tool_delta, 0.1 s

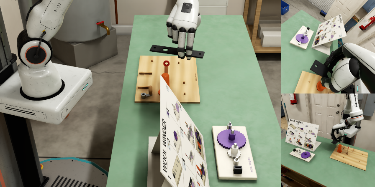R 158 767 1343, -2 100 2, -32 1 -95, 36, tips 21 38 176, 33 95 178, 9 96 178, -14 60 79, -31 60 72. Base. Camera 981, -1 58 81, 100 2 0

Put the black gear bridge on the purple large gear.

R527518499499502481485t501521495i499489497m499489496r500500500l501500500 B500500500
